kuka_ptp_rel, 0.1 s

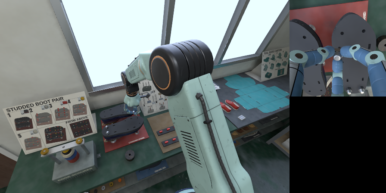R joints -8 32 93 -1 50 -135, 524 76 188, 0 0 -100, -81 59 1, 12, tips 0 -14 145, 12 7 146, -13 7 146. Torso joints 309. Base. Camera 47 181 767, 69 -26 -68, -35 -94 0

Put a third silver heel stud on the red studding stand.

PTP_REL {A1 -1.89, A2 1.64, A3 -3.10, A4 -0.40, A5 1.61, A6 -2.65}
GRIP(0.0)
SET_index({index_x -1.1, index_y -0.8, index_z 0.0})
SET_middle({middle_x 1.2, middle_y -0.1, middle_z -0.6})
